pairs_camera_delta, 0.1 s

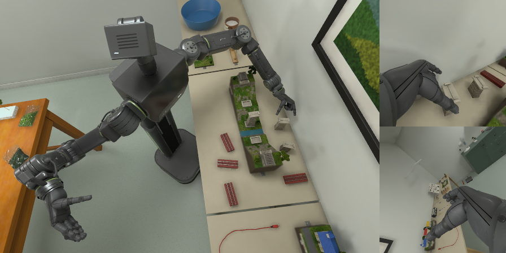R -280 239 492, 99 13 -6, -14 97 -20, 81, tips 13 -10 103, 18 89 104, 3 90 105, -11 90 102, -24 88 86. L 544 -72 1056, 0 94 33, -99 -5 14, 57, tips 13 8 104, 13 -86 105, 6 -37 62, -9 -34 56, -18 -33 50. Base. Camera 1115, -10 -43 -90

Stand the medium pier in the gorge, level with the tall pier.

R: position x=+0 y=+0 z=+0 | L: position x=+0 y=+1 z=+1 rotation rx=+0.2 ry=-0.2 rz=+0.0 grip=-5 thumb thumb_x=+0 thumb_y=-4 thumb_z=+1 index index_x=+0 index_y=+5 index_z=+1 middle middle_x=+0 middle_y=+0 middle_z=+0 ring ring_x=+0 ring_y=+0 ring_z=+0 little little_x=+0 little_y=+0 little_z=+0 | base forward=+0 left=+0 turn_left=+0.0
